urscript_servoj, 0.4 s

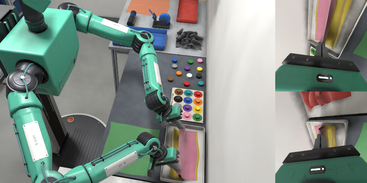R joints 67 55 -78 100 46 -59 -37, 707 -322 69, 61 1 -79, -79 -1 -61, 2. L joints 75 2 -89 76 38 -78 -10, 705 -111 70, 61 0 -79, -79 0 -61, 2. Torso joints 606. Base. Camera 637 -817 1092, -13 65 -75, 98 19 0
servoj([1.1709, 0.9562, -1.3701, 1.7453, 0.8021, -1.0352, -0.6411]) # right
rq_move(250) # right
servoj([1.3126, 0.0278, -1.5589, 1.3279, 0.6650, -1.3634, -0.1712]) # left
rq_move(251) # left
set_torso([0.606])
set_base([0.000, 0.000, 0.0000])

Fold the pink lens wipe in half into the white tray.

servoj([1.1242, 0.9972, -1.4010, 1.8182, 0.6716, -0.9839, -0.5324]) # right
rq_move(255) # right
servoj([1.2877, 0.0434, -1.6150, 1.4042, 0.5783, -1.3708, -0.0739]) # left
rq_move(255) # left
